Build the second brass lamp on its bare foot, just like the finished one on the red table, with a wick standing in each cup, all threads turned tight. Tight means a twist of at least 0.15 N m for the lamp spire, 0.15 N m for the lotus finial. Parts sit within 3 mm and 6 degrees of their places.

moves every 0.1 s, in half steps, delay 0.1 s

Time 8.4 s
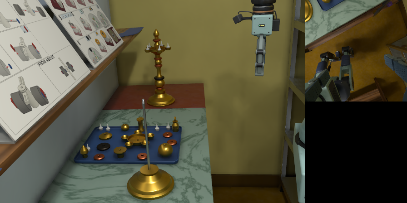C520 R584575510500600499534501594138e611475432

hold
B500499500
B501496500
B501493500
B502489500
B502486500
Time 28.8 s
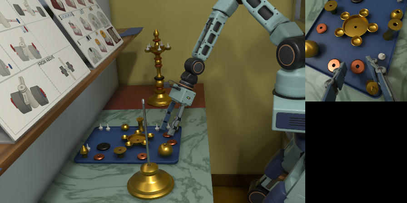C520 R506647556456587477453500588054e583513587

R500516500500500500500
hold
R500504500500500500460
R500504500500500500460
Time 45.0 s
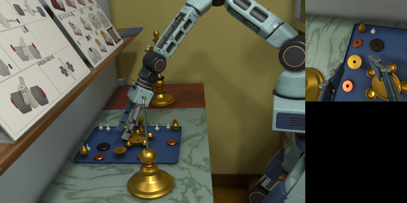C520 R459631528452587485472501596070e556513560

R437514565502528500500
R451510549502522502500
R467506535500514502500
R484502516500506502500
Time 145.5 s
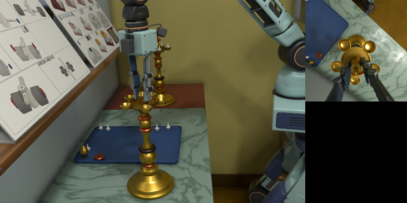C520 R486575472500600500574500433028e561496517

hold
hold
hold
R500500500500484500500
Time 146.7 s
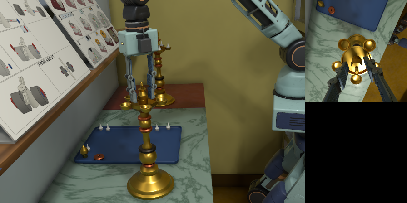C520 R486575472500600500578500563044e557500525

R500500498502392500500e484516518
R500490500500406500500
R500466502500438500500
R498442506500464502500
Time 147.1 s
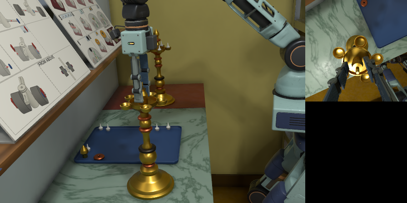C520 R486572472500600500523500597044e555502527

R490426512502470506500
R475430532502470512503
R459452551500472520500e519486532
R449480567500474526500
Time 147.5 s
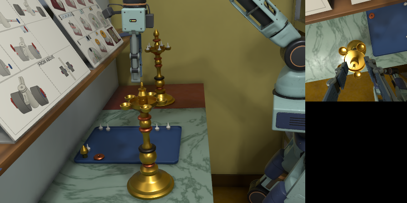C520 R481558478491600500501500600047e558499530

R445508575501474528500
R449532571499474528500
R459560563496474524500
R467580557496474522503e519508574
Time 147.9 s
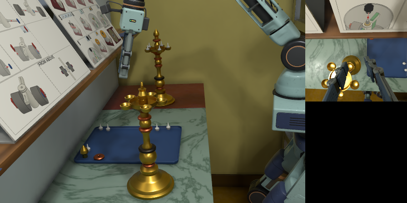C520 R470565494472596495481500598047e565496544

R473592550494472520500
R475596550494472518500
R475600552494474516500
R477598548492474516500
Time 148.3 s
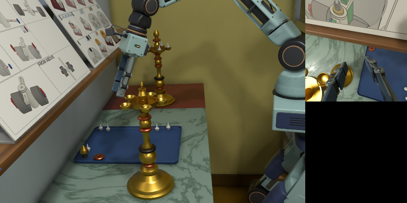C520 R465586505461591484461500592050e566502559

R477598550492474516500e489564578
R477598552492474516500
R477600550490472514503
R475596550490474514500
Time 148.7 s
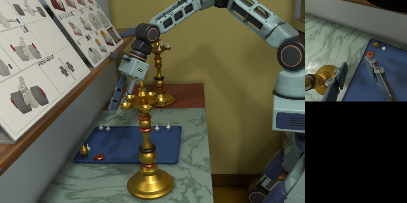C520 R460607515456584469443500582051e564518576

R471598553488474514500
R461592545488472514500
R445582539488472514500
R439568529490476512500
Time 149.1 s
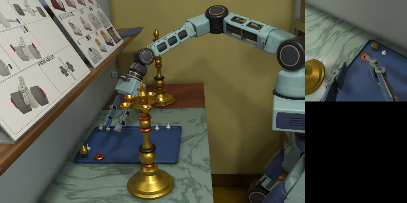C520 R451626525456576452427500568053e561550589

R450546515492482508500e476604490
R466526507496490504500e480568486
R484508502498496502500e488526490
hold
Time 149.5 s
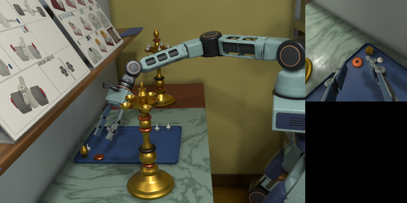C520 R443633527458572445421501561053e556566587

hold
R500500498
hold
hold
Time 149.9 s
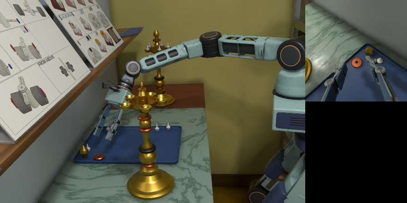C520 R443633526458572445421500561053e556566587

R496512490
R490528476
R483546468
R479558470
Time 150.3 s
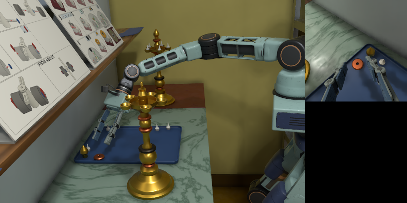C520 R441639522458572445421501561053e553569584

R482556478
R488544484
R494528494
R498516498
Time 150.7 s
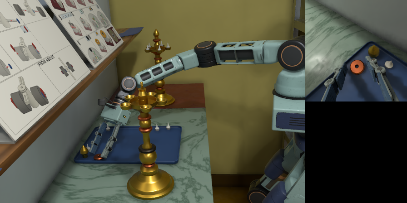C520 R438648519458572445421501561053e550575579

R500508502
hold
R500502500
R500502500502500500490
R500502500502500500490
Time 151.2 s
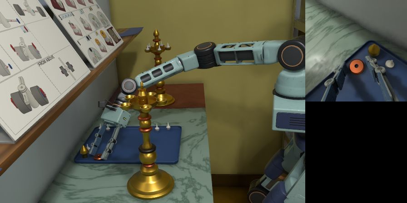C520 R438649519458572445421500561053e550575579

R500502502500500500460
R498504502500500500460
R498502502500500500460
R498502500500500500490
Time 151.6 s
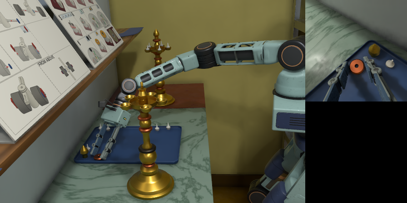C520 R438649519458572445421500561041e550575579

R500502500500500500490
R500502500502500500490
hold
hold
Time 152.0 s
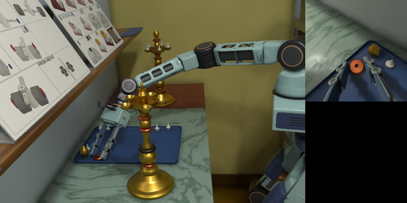C520 R438649519458572445421500561041e549575579

hold
hold
R506482508
R514458518e520480526
R527434538e535464541
